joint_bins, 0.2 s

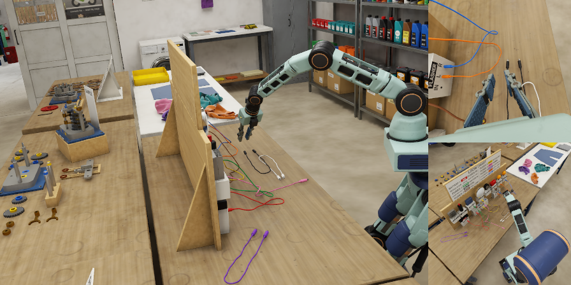R joints 2 55 -20 74 -14 29 56, 711 -269 121, 32 -45 -84, -82 -57 0, 28. Torso joints 358. Base. Camera 365 1752 855, 22 -91 -34, -97 -20 -10

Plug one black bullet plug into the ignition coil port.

130 147 118 98 135 149 147 51 128 128 128 128
